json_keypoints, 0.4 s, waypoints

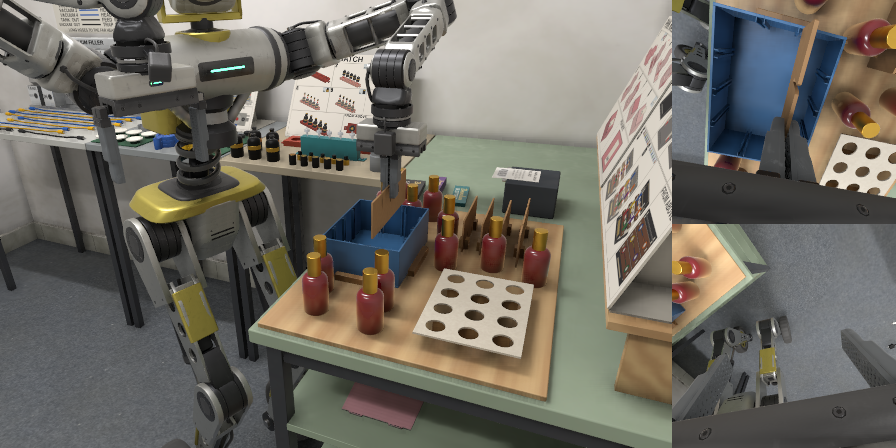R 318 -249 270, 0 0 -100, 0 -100 0, 110. L 405 122 146, 0 0 -100, 93 37 0, 2. Base. Camera 960 -537 478, -66 62 -42, 69 72 -3
{"right": {"points": [317.6, -249.0, 389.9, 317.6, -183.9, 270.0, 317.6, -313.9, 269.8]}, "left": {"points": [405.6, 121.7, 266.4, 415.4, 126.0, 146.4, 394.9, 117.7, 146.4]}, "base": [0.0, 0.0, 0.000]}

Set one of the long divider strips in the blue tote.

{"left": {"points": [405.2, 121.9, 223.7, 414.5, 125.7, 103.7, 395.9, 118.2, 103.7]}}
